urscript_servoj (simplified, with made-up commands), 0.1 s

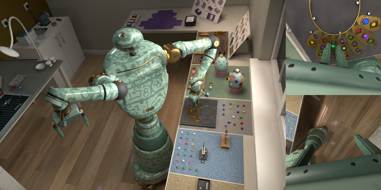R joints 118 -14 68 91 -1 154 27, 362 -448 585, 0 0 -100, 0 -100 0, 110. L joints 6 86 -73 132 41 -58 106, 130 363 60, 0 0 -100, 32 -95 0, 14. Torso joints 408. Base. Camera 1184 -343 1397, -70 21 -68, 43 89 -16
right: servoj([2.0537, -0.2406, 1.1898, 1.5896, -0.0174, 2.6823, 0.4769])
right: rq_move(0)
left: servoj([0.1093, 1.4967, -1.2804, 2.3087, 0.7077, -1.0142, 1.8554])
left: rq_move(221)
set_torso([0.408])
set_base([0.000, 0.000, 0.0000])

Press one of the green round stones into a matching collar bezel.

left: servoj([0.1112, 1.4940, -1.2790, 2.3055, 0.7123, -1.0156, 1.8517])
left: rq_move(254)
set_base([0.000, 0.000, -0.0003])
